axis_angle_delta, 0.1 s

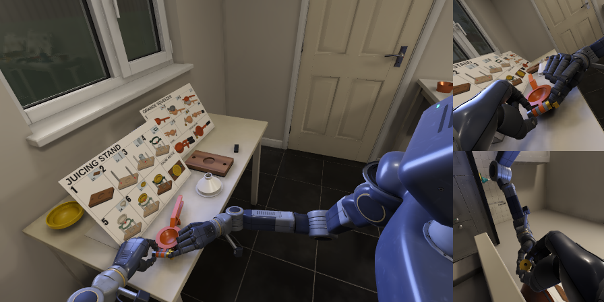R 523 84 42, 55 78 -30, -30 52 80, 10, tips 15 29 124, 15 63 125, 6 45 63, -10 42 56, -22 42 51. L 572 118 46, 12 -50 -86, -44 75 -50, 4, tips 15 -33 124, 16 -59 125, 7 -45 63, -10 -43 56, -22 -42 51. Base. Camera 162 287 671, 49 -66 -57, -81 -58 -3

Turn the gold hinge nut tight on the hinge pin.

right position: 0.0 0.0 0.0; rotation: -0.95 -0.27 -0.18 0.3; gripper: 0.0; thumb: 0.2 1.5 -0.4; index: 0.2 -1.4 -0.4; middle: 0.0 0.0 0.0; ring: -0.1 0.1 -0.1; little: 0.0 0.0 0.0
left position: 0.0 0.0 0.0; rotation: -0.84 -0.31 -0.44 0.1; gripper: 0.0; thumb: 0.4 -2.9 -1.3; index: 0.6 2.9 -1.4; middle: 0.0 0.0 0.0; ring: 0.0 0.0 0.0; little: 0.0 0.0 0.0
